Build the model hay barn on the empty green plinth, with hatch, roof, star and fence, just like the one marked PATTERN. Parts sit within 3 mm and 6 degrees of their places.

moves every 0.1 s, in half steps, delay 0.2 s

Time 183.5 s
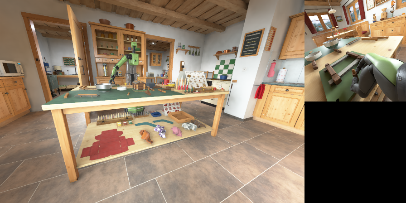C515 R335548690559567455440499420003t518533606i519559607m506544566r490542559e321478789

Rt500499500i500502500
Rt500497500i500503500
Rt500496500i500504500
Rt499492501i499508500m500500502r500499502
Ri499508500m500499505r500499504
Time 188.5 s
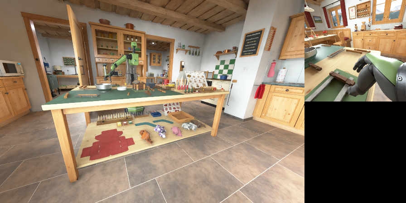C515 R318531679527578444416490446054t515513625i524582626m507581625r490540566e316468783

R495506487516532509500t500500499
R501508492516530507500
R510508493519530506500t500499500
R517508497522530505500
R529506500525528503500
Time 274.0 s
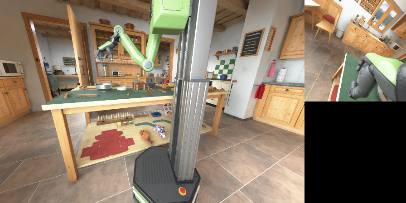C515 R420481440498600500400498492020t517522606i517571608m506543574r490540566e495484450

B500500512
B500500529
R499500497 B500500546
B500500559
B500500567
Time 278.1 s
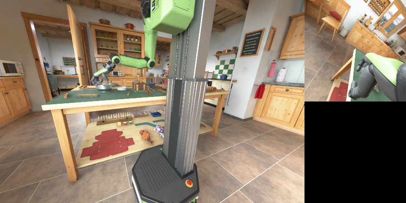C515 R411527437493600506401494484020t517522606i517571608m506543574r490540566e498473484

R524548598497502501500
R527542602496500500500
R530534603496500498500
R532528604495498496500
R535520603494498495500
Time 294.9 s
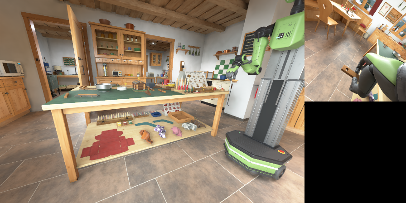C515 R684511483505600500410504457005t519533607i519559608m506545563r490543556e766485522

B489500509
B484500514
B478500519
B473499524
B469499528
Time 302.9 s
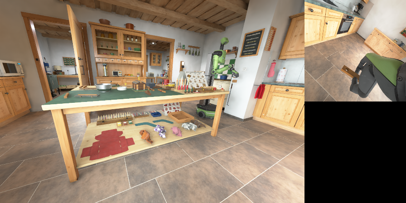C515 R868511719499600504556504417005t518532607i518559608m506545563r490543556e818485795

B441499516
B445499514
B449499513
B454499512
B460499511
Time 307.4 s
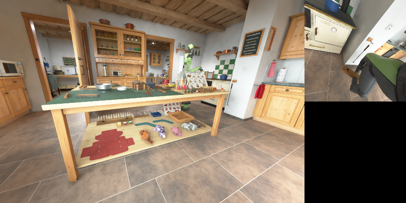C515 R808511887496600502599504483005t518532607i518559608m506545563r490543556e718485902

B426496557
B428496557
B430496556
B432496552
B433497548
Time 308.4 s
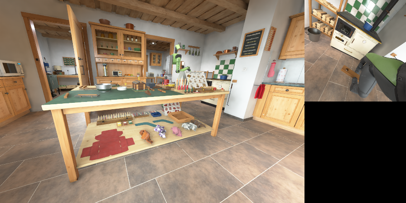C515 R750511936495600500597505522005t518532607i518559608m506545563r490543556e663485913

B458498532
B463498528
B468499522
B473499518
R514504458 B477499515
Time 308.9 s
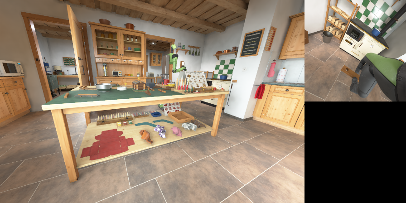C515 R727510946496600499594504534005t518532607i518559608m506545563r490543556e644485911

B482499512
B488499507
B494499503
hold
hold
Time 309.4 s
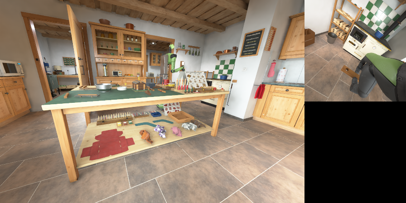C515 R717510948496600499592504538005t518532607i518559608m506545563r490543556e635485909

hold
hold
hold
hold
hold
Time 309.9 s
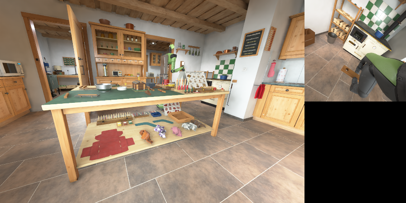C515 R717510948496600499592504538005t518532607i518559608m506545563r490543556e635485909

hold
hold
hold
B499500500
B497500500
B493500500
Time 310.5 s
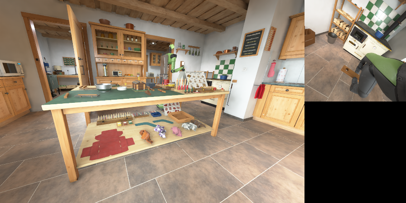C515 R717510949496600499592504539005t518532607i518559608m506545563r490543556e635485909

B488500500
B483500499
B479500497
B475500496
B471500496
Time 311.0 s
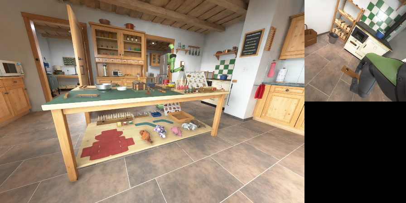C515 R711510948496600499592504540005t518532607i518559608m506545563r490543556e629485907

B467501496
B463501496
B459501498
B456501500
Rt499505498 B452501500
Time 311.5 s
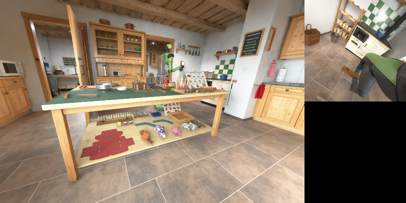C515 R696510943496600499591504541005t518532607i518559608m506545563r490543556e616485902

B449501501
B445501502
B442501504
B439501505
B437501507
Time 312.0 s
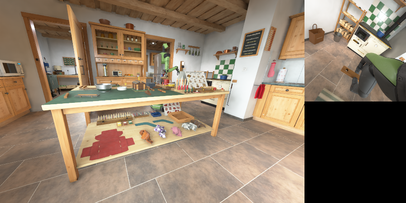C515 R671510934496600499591504541005t517532607i518559608m506545563r490543556e593485893

B434501508
B432500508
B429500508
B428500508
B426500507
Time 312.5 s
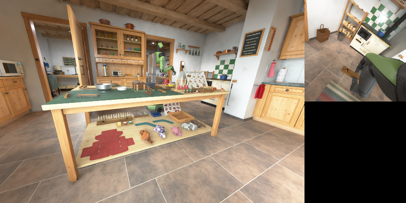C515 R636510923496600499590504543005t517532607i518559608m506545563r490543556e555485879

B425500508
B423500508
B423500508
B422500508
B422500508
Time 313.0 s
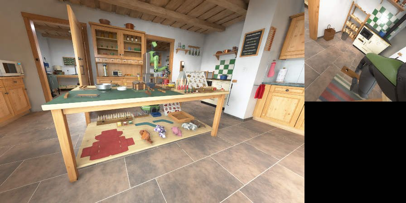C515 R599510910496600499589504546005t517532607i518559608m506545563r490543556e520485864

B421500508
B421500508
B421500508
B421499508
B423499508
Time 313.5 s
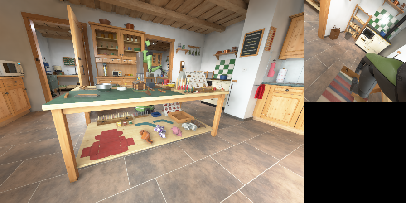C515 R561510895496600498588504548005t517532607i518559608m506545563r490543556e483485847

B424500507
B425500505
B426500507
B428499508
B430499507
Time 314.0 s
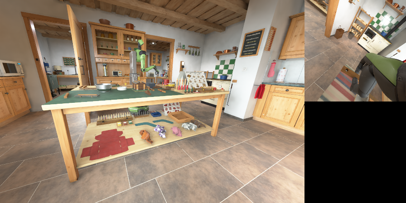C515 R528510882496600498587504550005t517532607i518559608m506545563r490543556e454485834

B432500506
B434500504
B437500506
B440500506
B443500506
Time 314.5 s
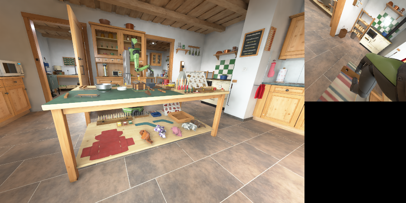C515 R496510867496600498585504552005t517532607i518559608m506545563r490543556e423485817

B445499506
B449499505
B452500503
B456500502
B460500504
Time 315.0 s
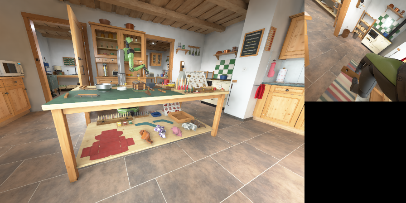C515 R470510856496600498584504554005t517532607i518559608m506545563r490543556e397485804

B464500504
B467500503
B471500503
B476500502
B480500502
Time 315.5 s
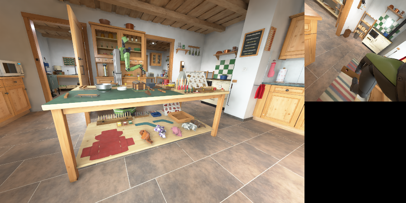C515 R452510847496600498584504554005t517532607i518559608m506545563r490543556e380485794

B484500501
B488500501
B493500500
hold
hold
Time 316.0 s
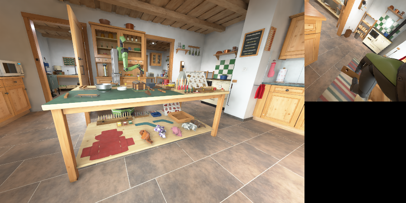C515 R444510843496600498583504555005t517532607i518559608m506545563r490543556e371485789

hold
B500500498
B500500492
B500500482
B500500472
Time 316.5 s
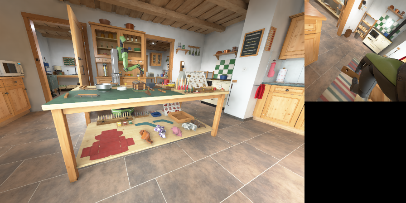C515 R445510843496600498584504555005t517532607i518559608m506545563r490543556e370485789

B500500463
B500500455
R522504455 B500500447
B500500439
B500500433
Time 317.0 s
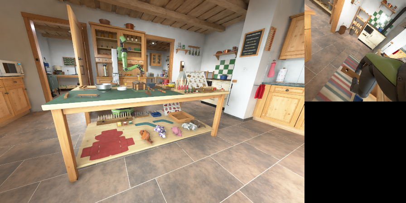C515 R448510829496600499590504544005t517532607i518559608m506545563r490543556e368485785

B500500428
B500500423
B500500419
B500500417
B500500416
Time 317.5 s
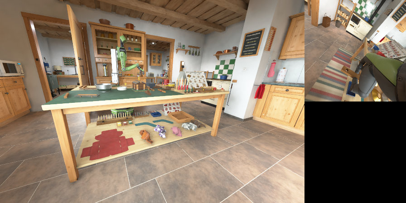C515 R448510796496600500599504517005t517532607i518559608m506545563r490543556e359485776

R502504451 B500500415
B500500415
R495504452503500499500 B500500417
R494506454 B500500419
B501500421
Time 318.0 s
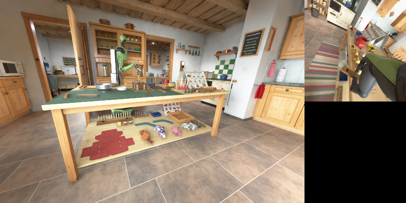C515 R440510766496600501599504489005t517532607i518559608m506545563r490543556e350485771

B501500428
B500500436
B500500443
B500500450
B500500457
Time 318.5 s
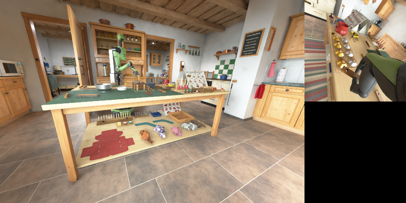C515 R423511735497600503593504464005t517532607i518559608m506545563r490543556e341485767

B499500466
R508506497 B500500476
R507502508 B500500486
R505502504499498502500
R502504496t500506497
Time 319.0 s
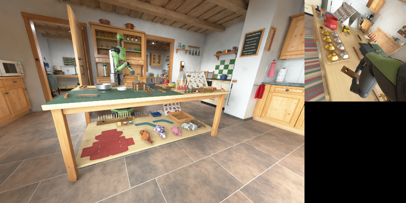C515 R412510724498600503588504452005t517532607i518559608m506545563r490543556e335485766

hold
hold
hold
hold
hold
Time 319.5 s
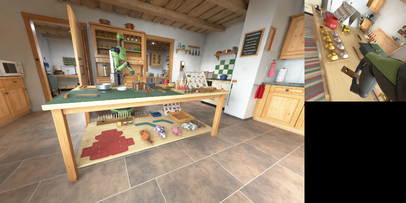C515 R411510724497600503588504453005t517532607i518559608m506545563r490543556e335485766

hold
B500500498
B500500487
B500500470
R501502498 B500500456
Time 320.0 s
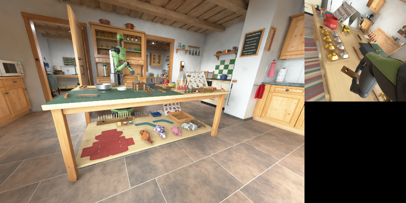C515 R411510724497600503588504452005t517532607i518559608m506545563r490543556e335485766

R500502496 B500500453
B500500462
B500500480
hold
R504506500
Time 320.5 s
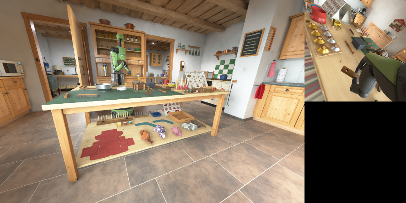C515 R398510714497600504580504440005t517532607i518559608m506545563r490543556e329485767

hold
hold
hold
R494508495500504500500
R484514493500506500500
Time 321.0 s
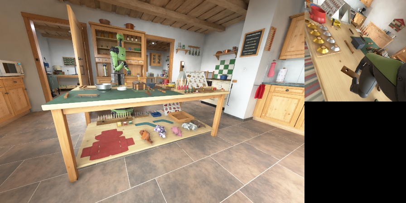C515 R398510714497600504580504441005t517532607i518559608m506545563r490543556e329485767

R467524485501512503500
R453534477501518503500
R437542470499522502500
R424546468498526504500
R416544467498526504500
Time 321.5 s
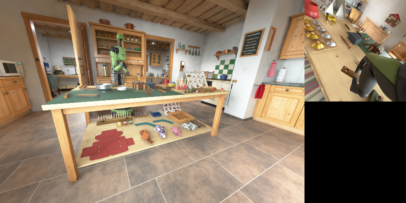C515 R390515711497600504574505432005t517532607i518559608m506545563r490543556e322485765

R413542465497526503500
R411538464496526500500
R409534464496526500500
R407528463496524498500
R407524463496522498500
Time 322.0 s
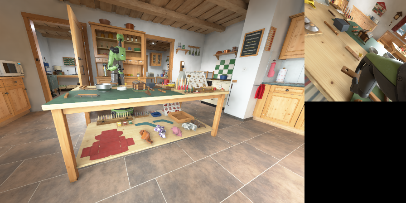C515 R368525703496600503556504417005t517532607i518559608m506545563r490543556e299482760

R410520462497520497500
R414518462497518497500
R436528467499512497500
R461540474501508498500
R484540482503504499500
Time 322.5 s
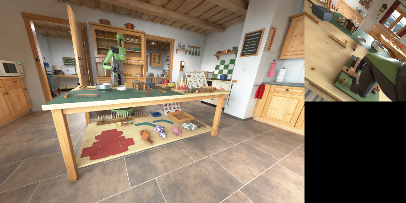C515 R345531695499600500540500408005t517532607i518559608m506545563r490543556e277471753

R495530487
R501516487
hold
hold
hold
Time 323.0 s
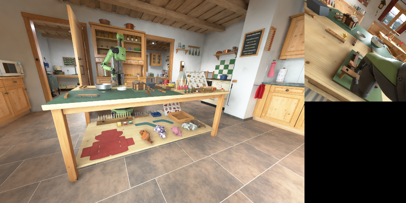C515 R342539694500600502538501407005t517532607i518559608m506545563r490543556e275470753

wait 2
R499500487
R499500482
R499500482
hold
R499500488
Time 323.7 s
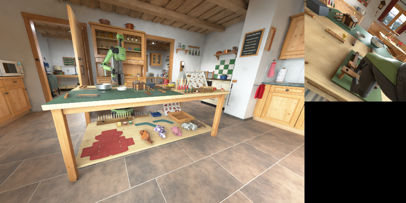C515 R342538693500600501538501407005t517532607i518559608m506545563r490543556e276470752

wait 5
R501504494
R502508496
hold
R501502492
R500500491500500500500
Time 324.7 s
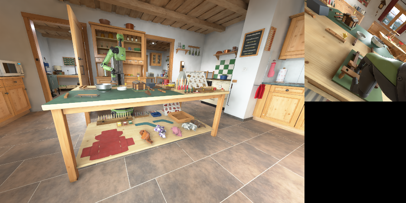C515 R342539694500600502538501407005t517532607i518559608m506545563r490543556e276471753

hold
hold
Rt501506497i501492496
hold
hold
R500504489
